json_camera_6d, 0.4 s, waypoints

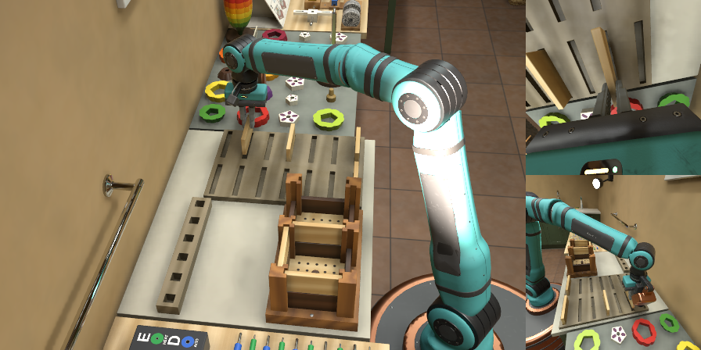R -41 -147 1753, 5 75 66, -99 -7 14, 11. Camera 1928, -5 -75 -66
{"arm": {"position": [-0.041, -0.147, 1.753], "rotation": [-0.153, 0.661, -0.734, -0.987, -0.067, 0.145], "gripper": 0.011}}

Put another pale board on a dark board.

{"arm": {"position": [-0.029, -0.187, 1.642], "rotation": [-0.153, 0.662, -0.734, -0.987, -0.070, 0.143], "gripper": 0.000}}
